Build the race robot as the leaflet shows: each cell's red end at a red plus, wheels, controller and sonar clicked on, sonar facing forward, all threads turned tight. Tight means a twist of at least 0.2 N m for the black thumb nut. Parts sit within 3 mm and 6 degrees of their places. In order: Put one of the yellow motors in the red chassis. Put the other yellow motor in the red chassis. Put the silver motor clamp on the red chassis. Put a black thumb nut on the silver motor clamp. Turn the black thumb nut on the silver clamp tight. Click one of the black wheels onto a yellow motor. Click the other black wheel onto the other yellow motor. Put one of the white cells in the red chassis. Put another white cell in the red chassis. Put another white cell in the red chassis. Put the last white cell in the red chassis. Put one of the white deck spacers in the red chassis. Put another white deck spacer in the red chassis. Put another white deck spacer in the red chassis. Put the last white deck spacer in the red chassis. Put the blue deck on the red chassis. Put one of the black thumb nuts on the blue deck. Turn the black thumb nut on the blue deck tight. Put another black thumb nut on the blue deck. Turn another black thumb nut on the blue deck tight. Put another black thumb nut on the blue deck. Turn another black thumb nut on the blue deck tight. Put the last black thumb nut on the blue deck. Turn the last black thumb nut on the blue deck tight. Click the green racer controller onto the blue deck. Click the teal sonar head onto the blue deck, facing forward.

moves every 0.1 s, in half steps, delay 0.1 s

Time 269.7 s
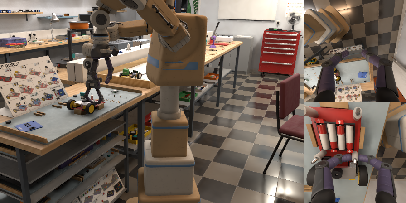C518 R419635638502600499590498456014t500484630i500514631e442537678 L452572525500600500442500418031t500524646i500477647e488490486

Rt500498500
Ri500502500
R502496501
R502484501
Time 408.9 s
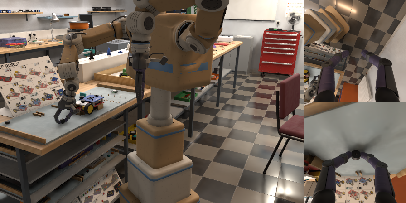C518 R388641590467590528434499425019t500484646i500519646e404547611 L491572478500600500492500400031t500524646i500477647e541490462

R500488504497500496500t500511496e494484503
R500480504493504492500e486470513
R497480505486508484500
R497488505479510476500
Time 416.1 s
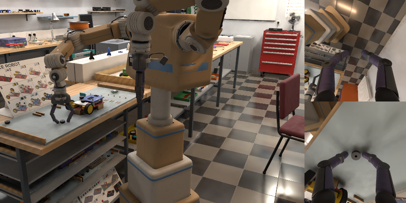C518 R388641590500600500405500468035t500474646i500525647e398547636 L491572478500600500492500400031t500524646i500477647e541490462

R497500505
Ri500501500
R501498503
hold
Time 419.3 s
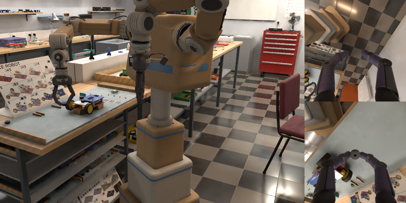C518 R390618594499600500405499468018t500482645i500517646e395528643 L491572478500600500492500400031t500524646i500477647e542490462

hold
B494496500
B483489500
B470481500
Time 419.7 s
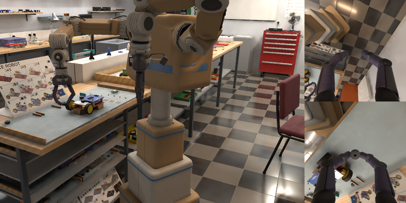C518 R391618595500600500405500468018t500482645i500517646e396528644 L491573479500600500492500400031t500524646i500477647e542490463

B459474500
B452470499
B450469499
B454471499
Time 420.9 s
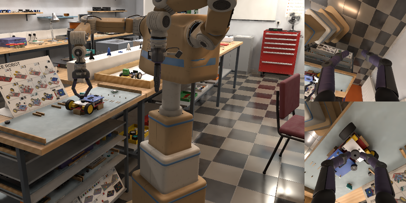C518 R405618629500600500405500468018t500482645i500517646e411528678 L506572512500600500491500400031t500524646i500477647e556490497

hold
hold
hold
hold
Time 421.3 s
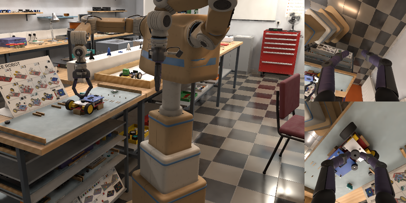C518 R405618629500600500405499468018t500482645i500517646e411528678 L506572512500600500491500400031t500524646i500477647e557490497

hold
R504498505500474500500
R506498505500448500500
R508498506500432500500
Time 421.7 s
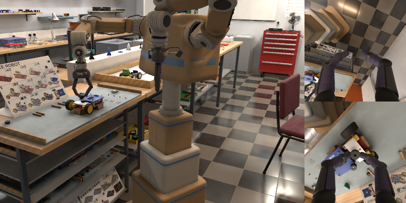C518 R406618629500600500409500458018t500482645i500517646e411528678 L506572512500600500491500400031t500524646i500477647e557490497

R507498508500424500500
R507498508500422500500
R507498508500422500500e500488500
R508498506500422500500
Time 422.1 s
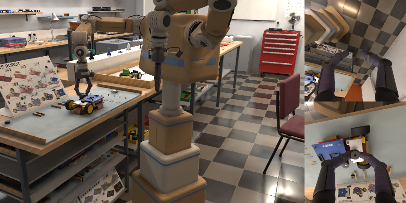C518 R407619631500600500443500418018t500482645i500517646e411527679 L506572512500600500491500400031t500524646i500477647e557490496

R510498507500420500500
R509498509500420500500
R507496508500422500500
R508498506500422500500
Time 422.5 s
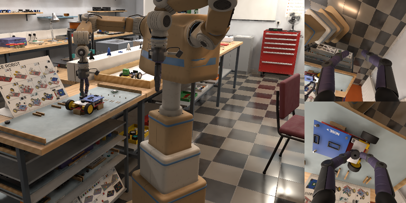C518 R408619632500600500496500400018t500482645i500517646e411526680 L506572512500600500491500400031t500524646i500477647e557490496

R510498507502422501500e500488496
R509498509502422501500e501486494
R507498508500420500500
R508498506500420500500
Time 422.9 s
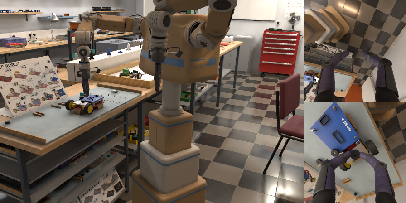C518 R410619633500600500549500413018t500482645i500517646e411523680 L506572512500600500491500400031t500524646i500477647e557490497

R507498508500420500500
R510498507500422500500
R509498509500422500500
R509498509500422500500e501490498
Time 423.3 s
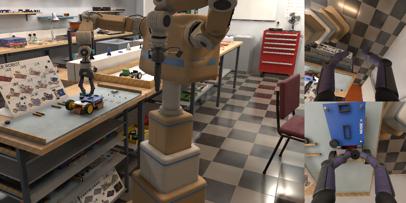C518 R411619635500600500588500452018t500482645i500517646e411523681 L506572512500600500491500400031t500524646i500477647e557490497

R507498508500420500500e501488498
R508498506500422500500e501490494
R508498506500422500500
R508498506500422500500
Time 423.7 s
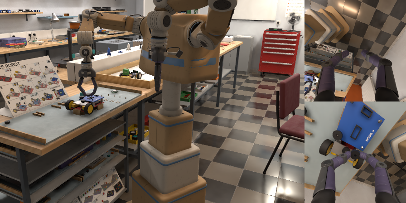C518 R412619636500600500600500507018t500482645i500517646e412521682 L506572512500600500491500400031t500524646i500477647e557490496

R509498509500422500500e500508509
R509498509500420500500
R509498509499422502500
R508498506499422502500t500513495i500483494
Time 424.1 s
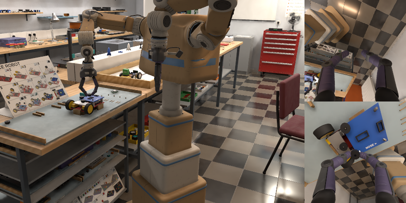C518 R413619637500600500581500559018t500482645i500517646e412521683 L506572512500600500491500400031t500524646i500477647e557491497

R508498506500422500500
R507498508500420500500
R507498508500420500500e500506504
R509498509500420500500e500508504
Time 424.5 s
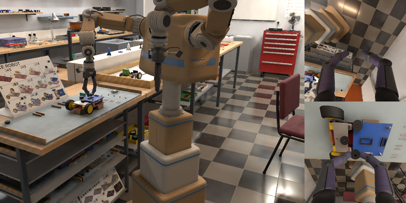C518 R414619639500600500538501592018t500483645i500518646e412520684 L506572512500600500491500400031t500524646i500477647e557490497

R509498509500422500500
R510500507500420500500
R508498506500420500500
R508498506500420500500
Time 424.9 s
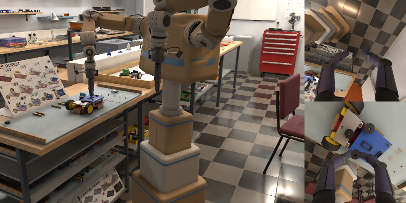C518 R416620640500600500483500598018t500483645i500518646e412521685 L506572512500600500491500400031t500524646i500477647e557490496

R507498508500422500500
R507498508499422502500e501510507
R507498508499422502500
R509498509500422500500
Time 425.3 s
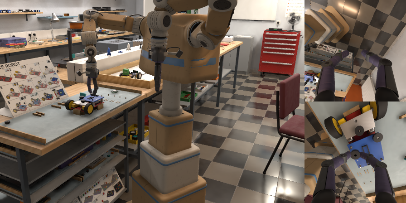C518 R417620641500600500433500574018t500483645i500518646e412521686 L506572512500600500491500400031t500524646i500477647e557490496

R509498509500422500500
R508498506500428500500
R506498505500442500500
R505498503500466500500
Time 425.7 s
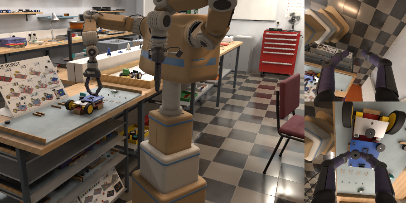C518 R418620643500600500405500531018t500483645i500518646e412522688 L506572512500600500491500400031t500524646i500477647e557490497

hold
hold
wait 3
R501498503
hold
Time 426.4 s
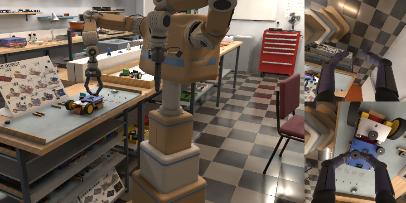C518 R419620643500600500402500522018t500483645i500518646e412522688 L506572512500600500491500400031t500524646i500477647e557490496

hold
hold
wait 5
R500502487500494500500
R499506475500490500500
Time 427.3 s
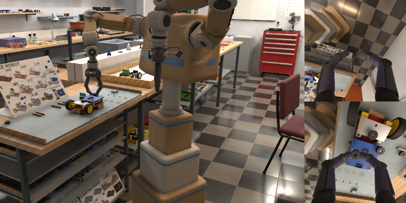C518 R418620643500600500402500522018t500483645i500518646e412522688 L506572512500600500491500400031t500524646i500477647e557490497

R499510472502490501500
R499510479500494500500
R499508488
R501506498
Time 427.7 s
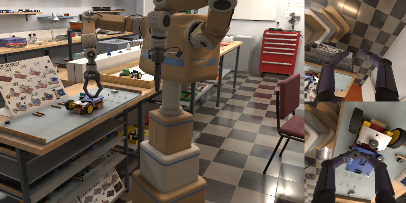C518 R418622638500600500401500516018t500483645i500518646e411523682 L506572512500600500491500400031t500524646i500477647e557490497

R502506501
R502508501
R502504501
hold
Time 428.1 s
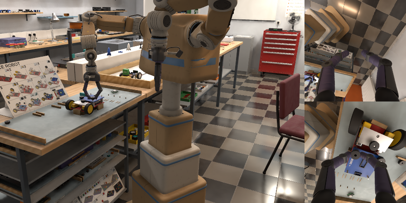C518 R418624637500600500401500516018t500483645i500518646e411524682 L506572512500600500491500400031t500524646i500477647e557490497

hold
R502500501
R502502501
R502504501
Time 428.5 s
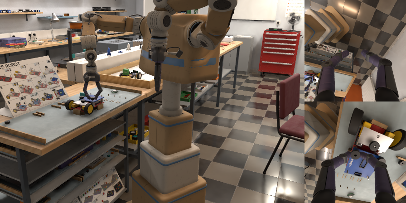C518 R418625637500600500401500516018t500483645i500518646e411525682 L506572512500600500491500400031t500524646i500477647e557490497

R502502501502506501500
R504500502502544501500e499502493
R504498502500586500500
R502498501499608502500
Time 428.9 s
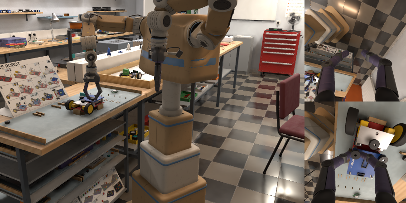C518 R418625637500600501406500535018t500483645i500518646e411525681 L506572512500600500491500400031t500524646i500477647e557490497

R502498501499612502500
R501498503500614500500e499506502 Le496500498
R501498503500614500500
R502498501500614500500
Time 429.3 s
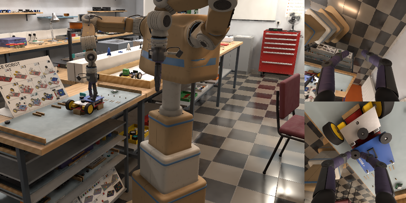C518 R418625638500600500459500591018t500483645i500518646e411527682 L506572512500600500491500400031t500524646i500477647e557490496

R502498501499614502500
R504498502500614500500
R504498502500614500500e498506499
R504498502500614500500
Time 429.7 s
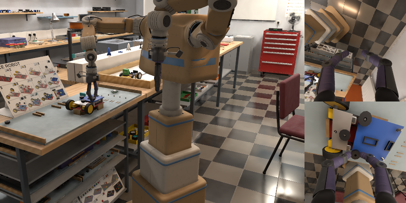C518 R418625637500600500536500593018t500483645i500518646e411529683 L506572512500600500491500400031t500524646i500477647e557490496

R504498502500614500500
R502498501500612500500
R502498501500614500500
R502498501500614500500e500504500
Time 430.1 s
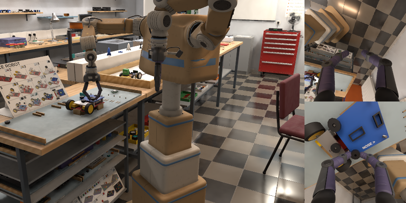C518 R418625638500600500592500539018t500483645i500518646e411531684 L506572512500600500491500400031t500524646i500477647e557491497

R502498501500614500500
R502498501500612500500
R502498501500612500500
R502498501502612501500
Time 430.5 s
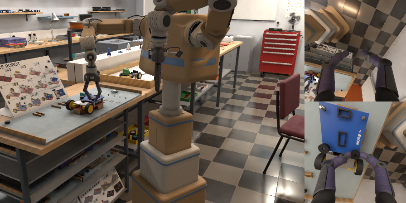C518 R418626638500600500592500460018t500483645i500518646e411532685 L506572512500600500491500400031t500524646i500477647e557490496

R502498501502612501500e498492495
R502498501499614502500
R502498501499612502500e499494497
R502498501500612500500
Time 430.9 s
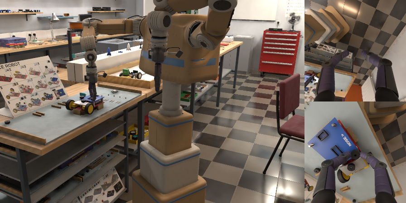C518 R418626638500600500536500407018t500483645i500518646e411532685 L506572512500600500491500400031t500524646i500477647e557491496

R503498499500614500500
R503498499500614500500e499496497
R502498501500614500500
R502498501500614500500
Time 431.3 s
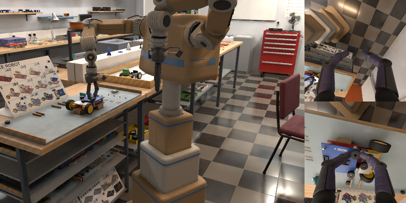C518 R418626638500600500458500409018t500483645i500518646e411533684 L506572512500600500491500400031t500524646i500477647e557491497

R502498501500606500500e500504500
R502498501499572502500
hold
hold
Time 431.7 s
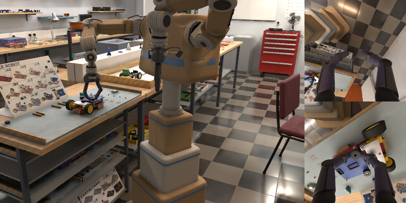C518 R418626637500600500414500449018t500483645i500518646e411533684 L506572512500600500491500400031t500524646i500477647e557491496

hold
Rt500506498i500490497
Rt500501500i500499500
Rt500498500i500502500
Rt500496500i500504500
Ri500504500
hold
Rt500499500
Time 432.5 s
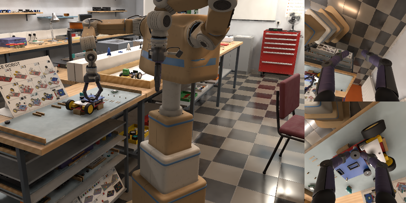C518 R418626637500600500414500449026t500479646i500521647e411533684 L506572512500600500491500400031t500524646i500477647e557491496

Rt500499500i500501500
R502494501t500499500
R502490501t500499500
R502488501500478500500t500499500
R502492501500434500500
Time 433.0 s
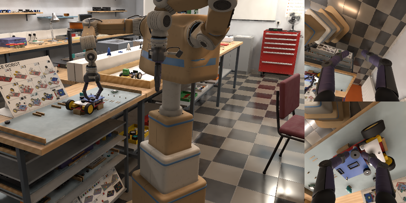C518 R418625637500600500414500448029t500477646i500523647e411533685 L506572512500600500491500400031t500524646i500477647e557491496

R502496501500402500500
R502498501500390500500e498490490
R502498501500386500500
R500496500500386500500
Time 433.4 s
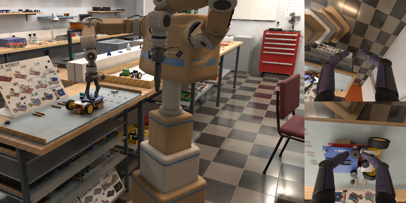C518 R418624637500600500465500406030t500476646i500523647e411531684 L506572512500600500491500400031t500524646i500477647e557491496

R501498503500386500500
R502498501500388500500
R502498501500386500500e497486492
R502496501500388500500
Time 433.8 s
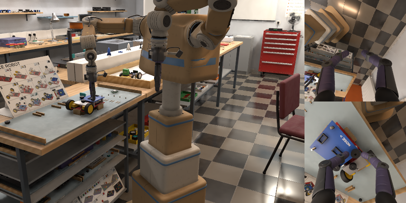C518 R418624637500600500543500410030t500476646i500523647e411530684 L506572512500600500491500400031t500524646i500477647e557490496

R502496501502386501500
R504498502502386501500
R502498501500388500500
R502498501500386500500e499488493
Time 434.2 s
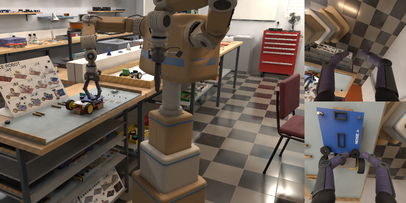C518 R418624637500600500595500468030t500476646i500523647e411528683 L506572512500600500491500400031t500524646i500477647e557490496

R501498503500386500500
R502496501500388500500
R502496501500386500500
R502498501500386500500e499486493
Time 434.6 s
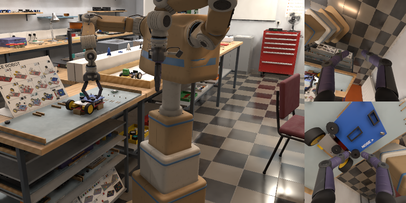C518 R418624637500600500589500546030t500476646i500523647e411526682 L506572512500600500491500400031t500524646i500477647e557490496

R502498501500386500500
R504498502500388500500
R504496502500386500500e500508500
R502498501500386500500
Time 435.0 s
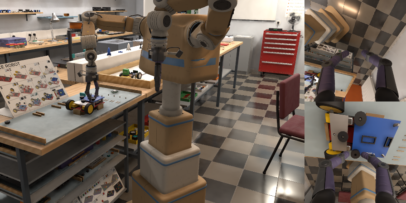C518 R418624637500600500529500596030t500476646i500523647e411524681 L506572512500600500491500400031t500524646i500477647e557490496

R501498503500386500500
R501498503500388500500
R502496501500388500500e499500502
R502496501500386500500
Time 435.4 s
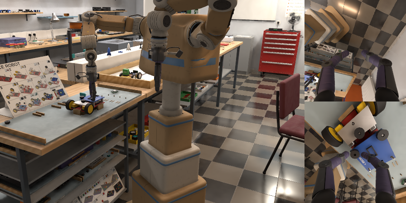C518 R418624637500600500451500587030t500476646i500523647e411524681 L506572512500600500491500400031t500524646i500477647e557490496

R502498501500388500500
R502498501500386500500
R502500501500412500500
R504504502500452500500
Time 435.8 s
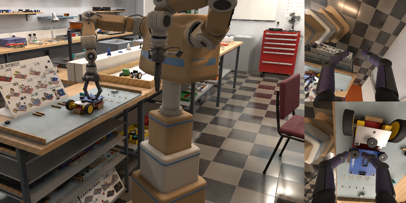C518 R417624637499600500404499527030t500476646i500523647e411524681 L506572512500600500491500400031t500524646i500477647e557490496

R502504501
hold
R502498501
hold
hold
